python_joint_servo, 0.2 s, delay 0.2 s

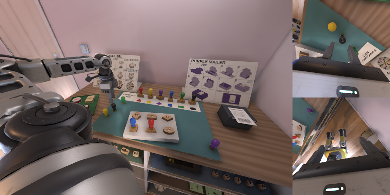R joints 155 40 -109 103 -38 103 -118, 301 -160 394, 0 0 -100, 0 -100 0, 110. L joints 74 113 -77 107 -84 87 -42, 242 549 111, 0 -1 -100, 60 80 0, 43. Torso joints 410. Base. Head 50 35. Camera 97 68 441, 53 63 -57, 76 -64 0
right.servo_j([2.701, 0.691, -1.905, 1.803, -0.655, 1.806, -2.067])
right.gripper.move(0.110)
left.servo_j([1.297, 1.969, -1.346, 1.871, -1.474, 1.513, -0.728])
left.gripper.move(0.043)
torso.move(0.410)
base.move(0.000, 0.000, 0.000)
head.move(0.871, 0.611)

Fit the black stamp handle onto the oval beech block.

right.servo_j([2.701, 0.691, -1.906, 1.802, -0.655, 1.807, -2.068])
left.servo_j([1.273, 1.965, -1.394, 1.857, -1.490, 1.441, -0.644])
